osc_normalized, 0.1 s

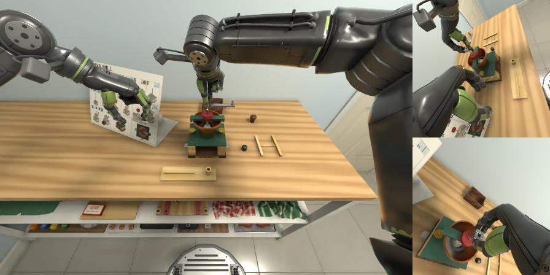R 536 -1 229, -2 -7 -100, 99 -11 -1, 17, tips 16 30 124, 24 61 125, 6 62 124, -10 43 56, -22 42 51. L 429 209 244, -2 1 -100, -42 91 1, 40, tips 15 -19 124, 24 -74 125, 7 -74 125, -10 -40 66, -21 -39 60. Base. Head 0 46. Camera 104 2 497, 70 0 -72, 0 -100 0

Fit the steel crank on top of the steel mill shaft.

[0.001, 0.001, -0.015, 0.000, 0.000, 0.000, 0.95, 0.000, 0.000, 0.000, 0.000, 0.000, 0.000, 0.000, 0.000, 0.000, 0.000, 0.000, 0.000, 0.000, 0.000, 0.000, 0.000, 0.000, 0.000, 0.000, 0.000, 0.000, 0.16, 0.000, 0.000, 0.000, 0.000, 0.000, 0.000, 0.000, 0.000, 0.000, 0.000, 0.000, 0.000, 0.000, 0.000, 0.000, 0.000, 0.000, 0.000, 0.000, 0.000]
